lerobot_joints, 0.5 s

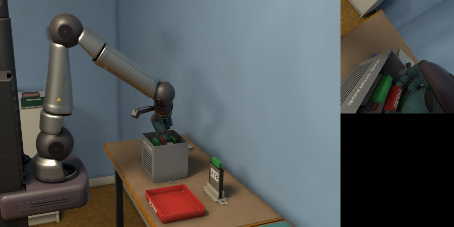R joints 2 9 -8 116 50 59 -135, 444 56 972, 30 0 -95, -1 100 0, 26, tips 15 19 124, 15 75 125, 7 44 71, -10 40 63, -21 39 57. Torso joints 611. Camera -39 -1246 1493, 35 89 -29, 93 -36 1
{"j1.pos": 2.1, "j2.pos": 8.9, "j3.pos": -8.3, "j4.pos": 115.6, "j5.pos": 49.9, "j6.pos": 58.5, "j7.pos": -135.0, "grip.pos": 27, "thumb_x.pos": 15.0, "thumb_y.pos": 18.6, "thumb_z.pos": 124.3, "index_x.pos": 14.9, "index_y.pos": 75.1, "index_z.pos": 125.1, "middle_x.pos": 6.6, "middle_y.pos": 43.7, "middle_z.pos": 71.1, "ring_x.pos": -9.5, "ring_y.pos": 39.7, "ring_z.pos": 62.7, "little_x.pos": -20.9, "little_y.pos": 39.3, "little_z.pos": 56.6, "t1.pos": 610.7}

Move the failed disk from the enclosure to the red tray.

{"j1.pos": 2.0, "j2.pos": 7.6, "j3.pos": -8.4, "j4.pos": 114.4, "j5.pos": 48.6, "j6.pos": 60.1, "j7.pos": -132.8, "grip.pos": 12, "thumb_x.pos": 18.0, "thumb_y.pos": 50.4, "thumb_z.pos": 115.2, "index_x.pos": 18.9, "index_y.pos": 43.1, "index_z.pos": 115.1, "middle_x.pos": 6.6, "middle_y.pos": 43.8, "middle_z.pos": 65.9, "ring_x.pos": -9.5, "ring_y.pos": 39.8, "ring_z.pos": 58.0, "little_x.pos": -20.0, "little_y.pos": 40.4, "little_z.pos": 54.2, "t1.pos": 610.7}
